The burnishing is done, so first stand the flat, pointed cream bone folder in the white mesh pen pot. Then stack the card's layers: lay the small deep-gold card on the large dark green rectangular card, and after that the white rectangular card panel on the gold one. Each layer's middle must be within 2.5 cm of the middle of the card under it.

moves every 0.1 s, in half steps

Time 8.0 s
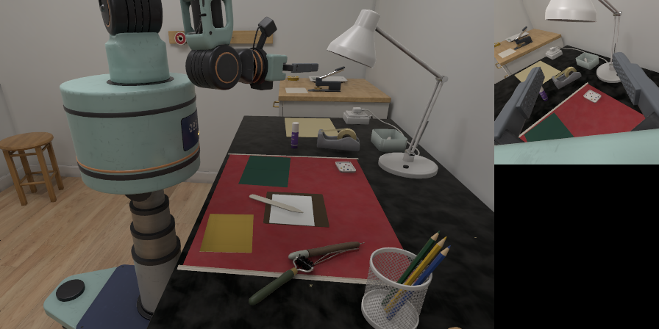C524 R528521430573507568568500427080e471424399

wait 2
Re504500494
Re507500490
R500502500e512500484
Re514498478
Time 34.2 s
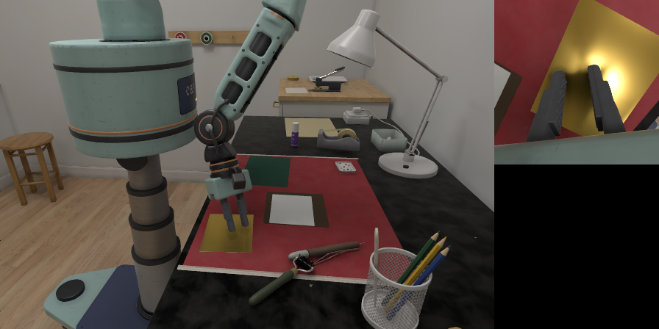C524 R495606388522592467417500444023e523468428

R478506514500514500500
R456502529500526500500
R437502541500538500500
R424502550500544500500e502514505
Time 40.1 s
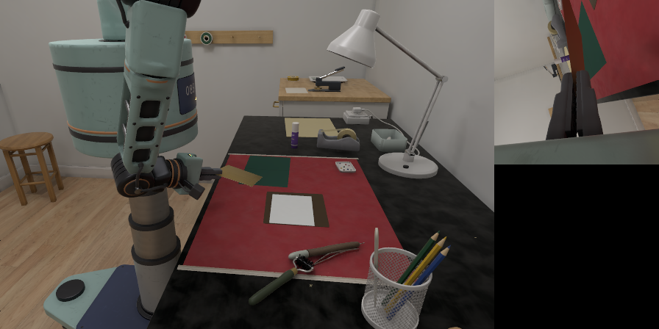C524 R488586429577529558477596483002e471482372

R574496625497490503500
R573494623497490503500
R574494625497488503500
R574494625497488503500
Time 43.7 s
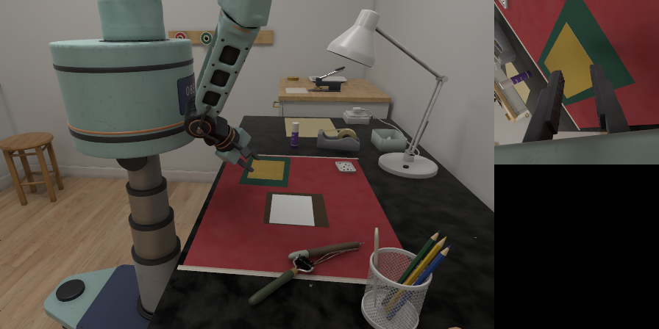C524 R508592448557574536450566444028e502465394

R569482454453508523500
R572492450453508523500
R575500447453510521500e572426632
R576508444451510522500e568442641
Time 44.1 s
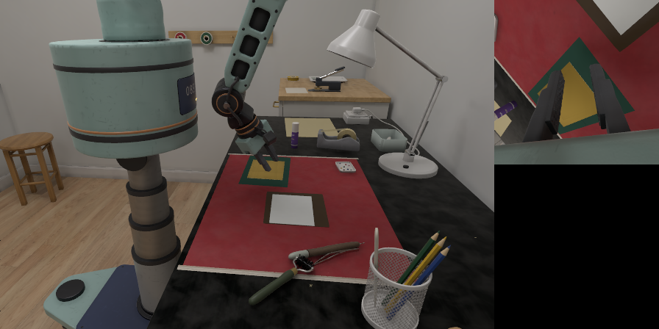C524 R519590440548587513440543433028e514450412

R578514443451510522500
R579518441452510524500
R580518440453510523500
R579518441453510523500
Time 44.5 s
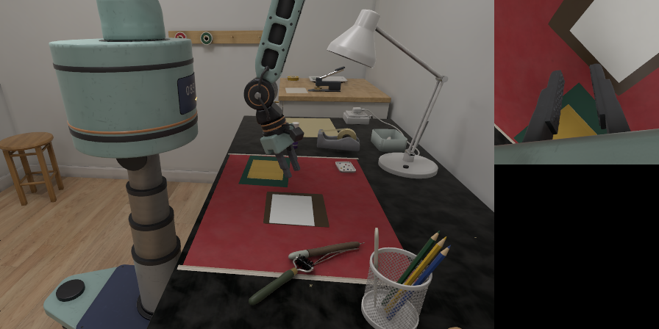C524 R532593430536592487433516428028e523444436

R576516444454508520500e536526703
R557510461465506516500e523528663
Re511522607
hold
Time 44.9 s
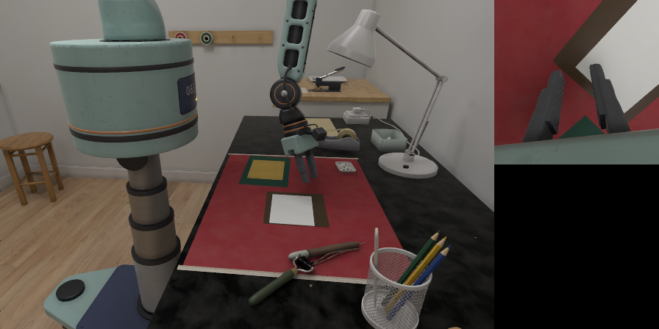C524 R540595425528591470430498429028e528448462

hold
hold
R500500500
R502518495
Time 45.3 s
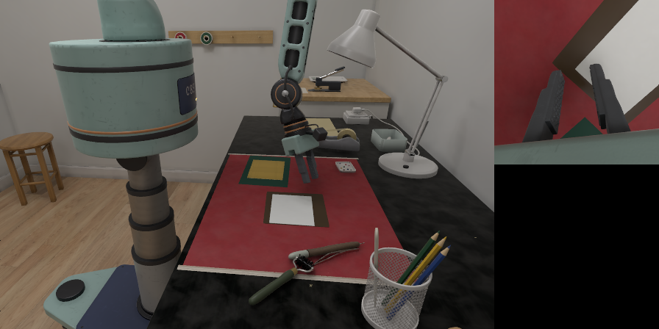C524 R540595424528591469430498429028e528448464

R510554489
R511576486
R511570491
R504544494
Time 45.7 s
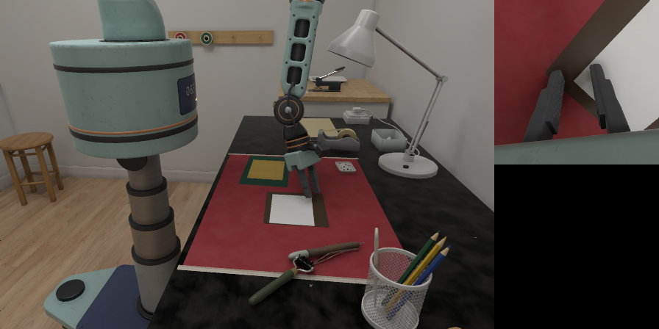C524 R542604423528591469430497429028e529458463

R500520500
R497506499500500500509
R494502496500500500500
R489500496500500500518e500496485
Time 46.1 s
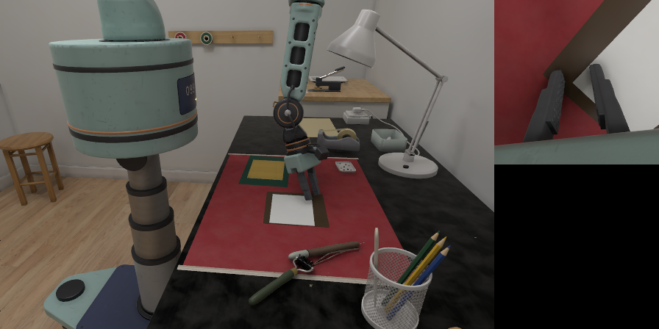C524 R542606423528591469430498429027e529460463

R486498493e499496478
R485496491502500499526e499494478
R489500494e500496485
R491504495501500502510e500502489
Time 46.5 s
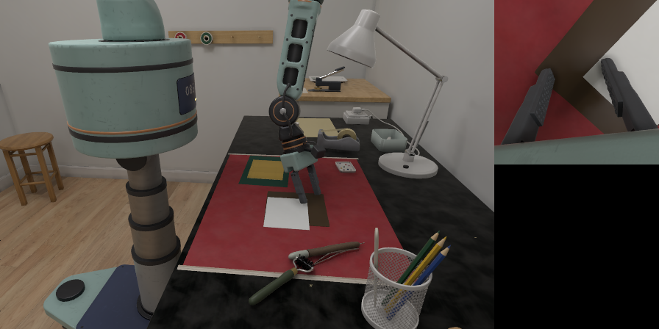C524 R540604421529591470430499429054e529458460

R489502494e500500489
R488504492501500502512e500502489
R485502491
R488502492500500500512
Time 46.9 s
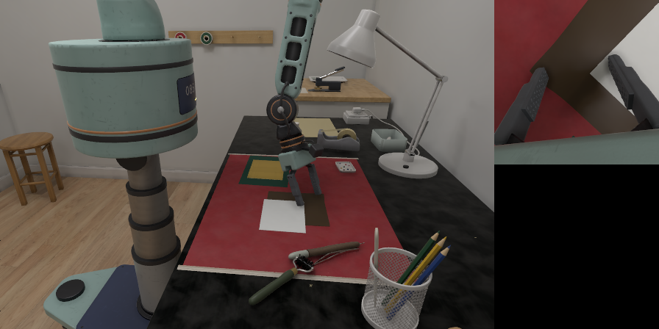C524 R539603420529591470430499429069e529457458

R485502491
R489504494
hold
R491496495
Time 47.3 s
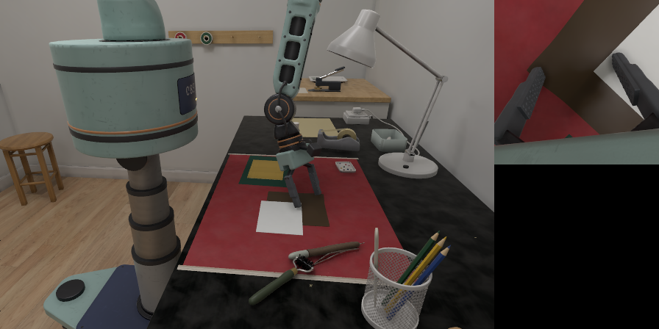C524 R537603420530590470430500429078e529456458

R494482496
R489476474501500502478
R479480439
R466492399500500500460e485494393
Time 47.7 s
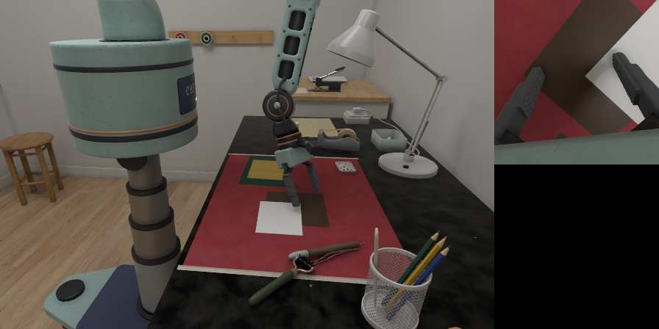C524 R535600414529591470430499429078e528453455

R458502377502500499460
R457506370502500499460
R455506371502500499467
R462504392e465506393
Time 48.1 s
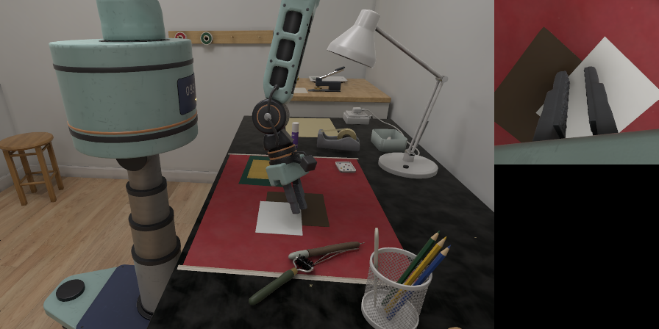C524 R529601394529591471430500429012e524454434

R475502430
hold
hold
hold
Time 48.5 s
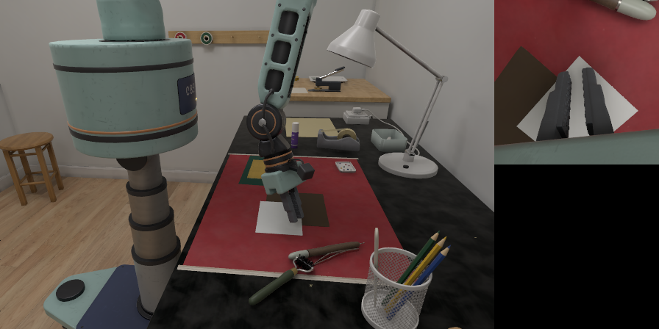C524 R527601387530591471430500429012e521455425

hold
R487516501
R478534505
R478542505
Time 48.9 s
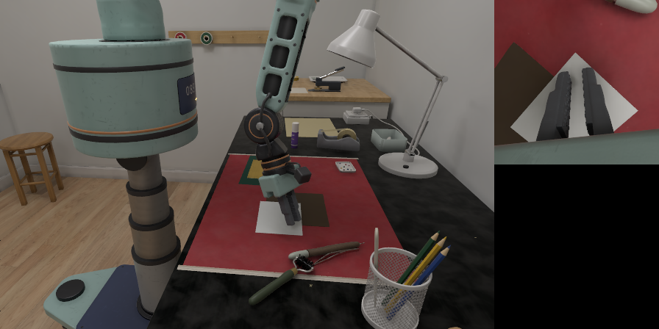C524 R525604388529591471430500429012e521457425

R486536502
R487522501
R478510501500502500500
R452504500501506502500e492510482
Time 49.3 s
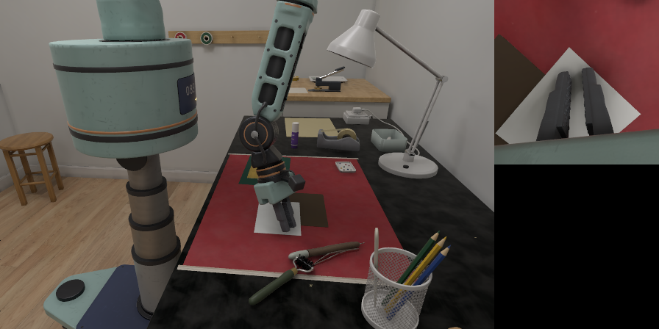C524 R522607388530591470429500429012e522462425

R423504500501510502500
R401504499501512502500
R390504499500514500500
R388504500500514500500e484524465
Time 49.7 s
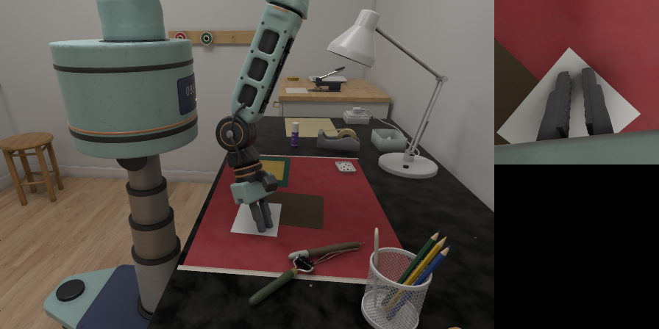C524 R508607387527591469425500434012e520463421

R388504500500514500500e479528457
R388504500501516502500
R387504498501518502500
R388504500501520502500e475534459
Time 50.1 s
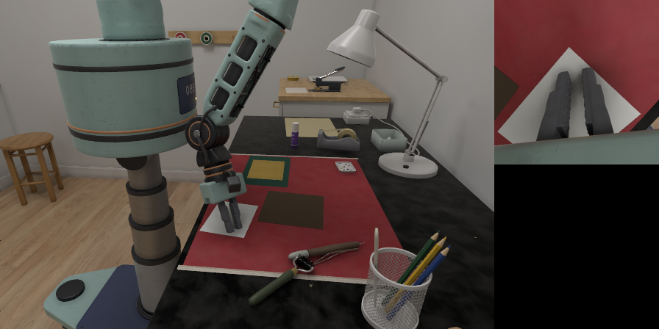C524 R493607387525591467420500440012e517467414

R393504500500520500500e473532455
R414502499500516500500
R441502500500510500500
R470492501
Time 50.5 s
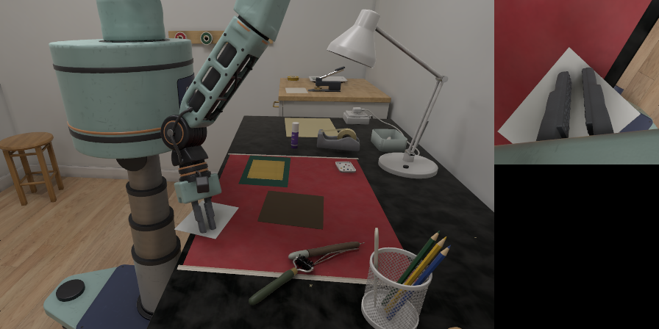C524 R477607387522591465415500448012e513472408

R486482502502502499504
R488476503511498491500
R485474505521494479508
R480476505531492471500e411472389
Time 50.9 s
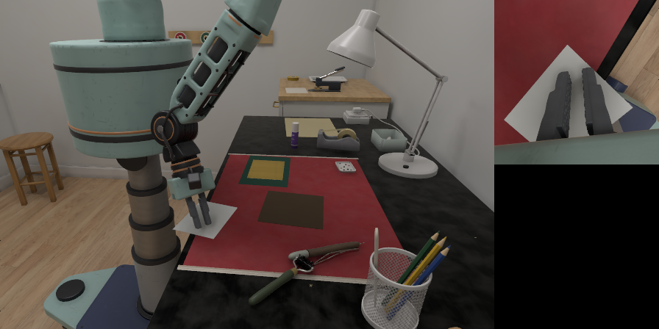C524 R475604387528592471416508447014e510469403

R476476506534490467512
R478474510535490467500
R476476511535490467504
R476478511535490467500
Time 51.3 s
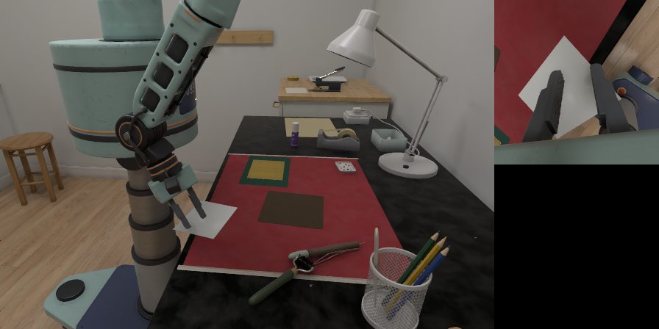C524 R472600388545589490422533447028e494466386

R473480508535490467500
R472482510537488466500
R469484509537488466500
R467488508537488466500
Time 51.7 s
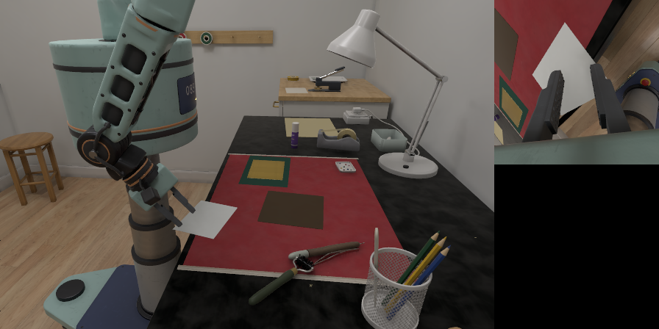C524 R467598390560579511434557452028e478467375

R465490509535490467500
R462494508535490467500
R462494508535490467500
R462494508535490467500
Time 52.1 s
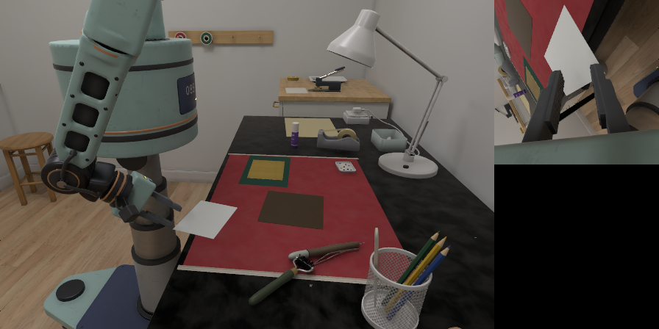C524 R461596391572563529449577462028e464475369

R461494506535490467500
R466500507534490467500
R473512508534490467500
R484530509534490467500
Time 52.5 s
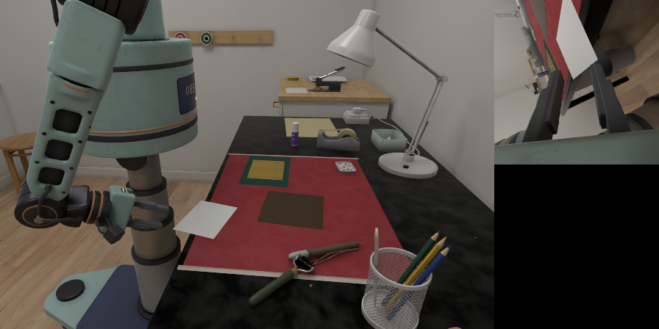C524 R456597392580542543466591476028e452486366

R496544511532492468500e426604516
R501538508522494477500e440578514
hold
hold
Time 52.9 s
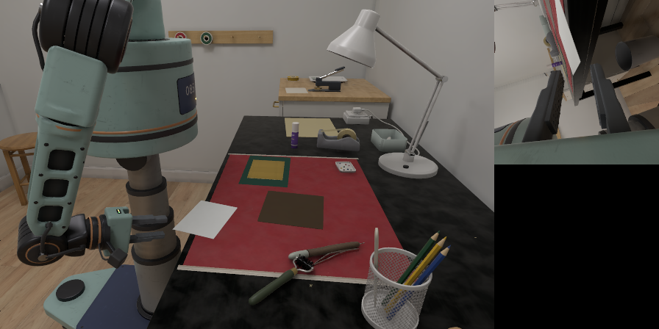C524 R456602393582526550478597486028e442500368

hold
R500500500500500500500
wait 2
R521506513
R541512523
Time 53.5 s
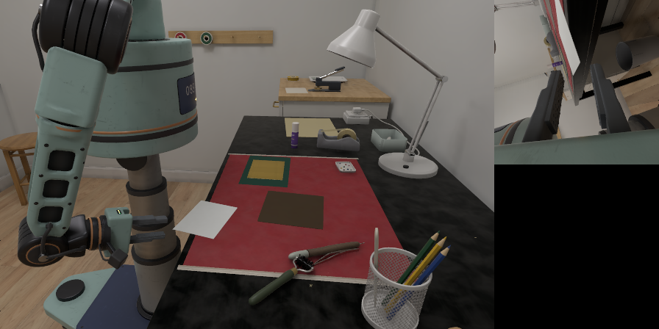C524 R456603393582526550478597486028e442500368

R559518533
R559518535500500500494
R545508526
R527496516500500500472
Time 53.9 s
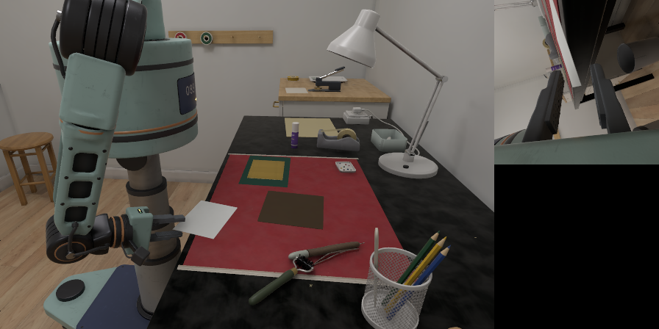C524 R465605398582526550478597486028e447501370

R515488509
R511488506
R509492505
R506494504
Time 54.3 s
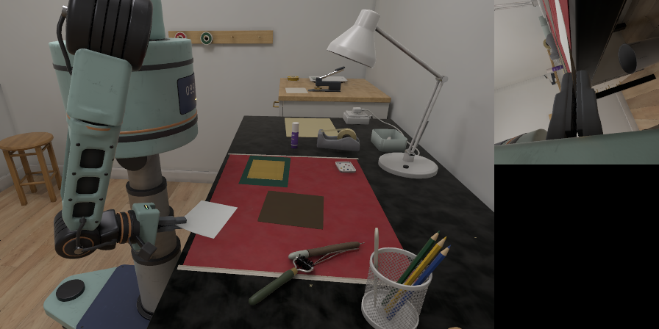C524 R468604400582526551478597486001e449500370

hold
hold
R500500500
hold
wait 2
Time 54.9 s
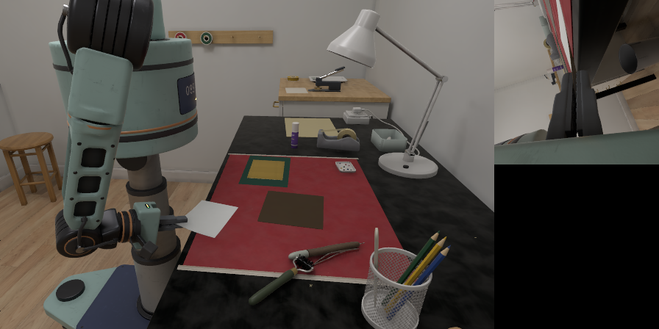C524 R468604400582526551478597486001e450499370

R511468515
R520438530
R532414547
R538414560
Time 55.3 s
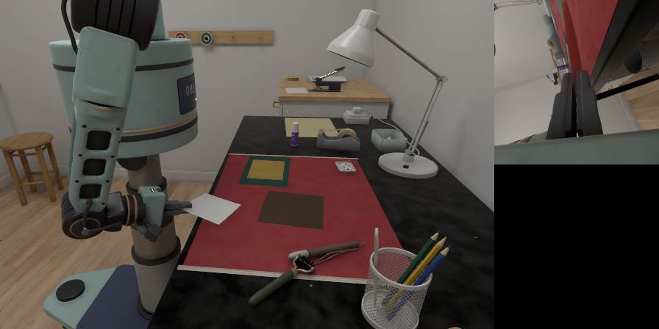C524 R471595405582526550477596486001e453492368

R546432574500496500500
R556452591499492503500
R567472606499488503500
R571486615499486503500
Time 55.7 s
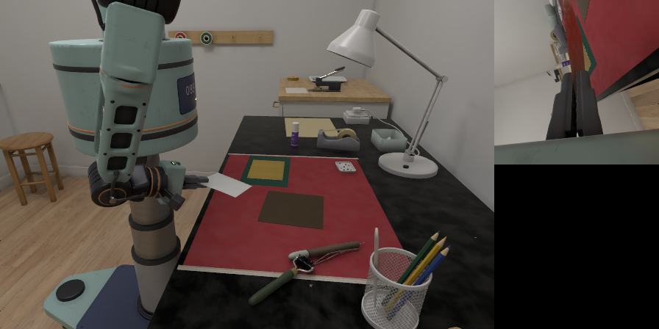C524 R480587419580528553477596485001e463484369

R575492618499486503500
R574494620497486503500e583498537
R576494621497486503500
R575494622497486503500
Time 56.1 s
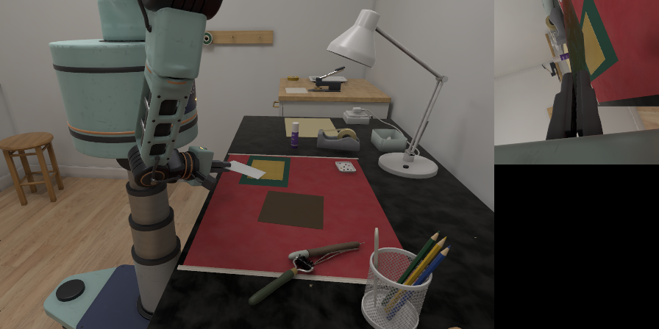C524 R493586439575530559477596482001e475483375

R574494620497486503500
R574494620497488503500
R574494620497488503500
R571496615497488503500
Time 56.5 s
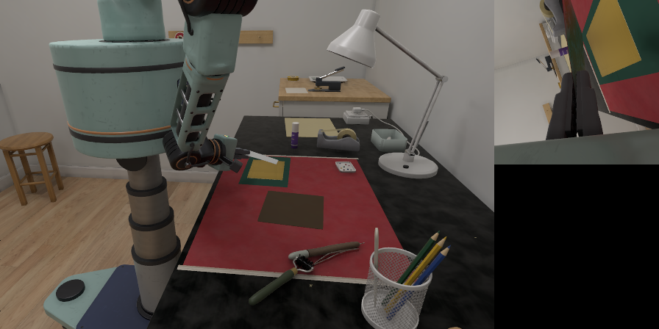C524 R505585459571531564477595479001e487484383

R550496583
hold
R507498515
hold
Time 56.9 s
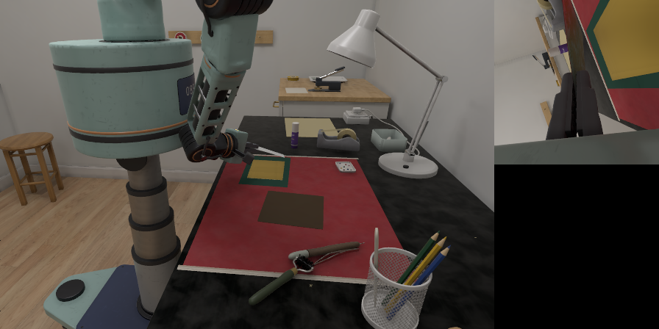C524 R509585466568533565476595477001e493484388

hold
hold
R500522500497500503500
R499544503494502507500
